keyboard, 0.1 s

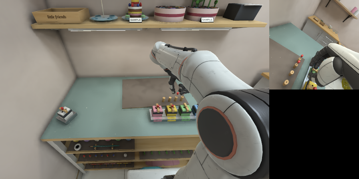R 262 458 510, 5 100 1, 100 -5 3, 22, tips 21 45 176, 34 88 178, 9 88 178, -14 57 93, -30 56 84. Base. Camera 621, 0 66 75, 100 0 0

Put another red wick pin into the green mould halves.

> d8 f8 w16
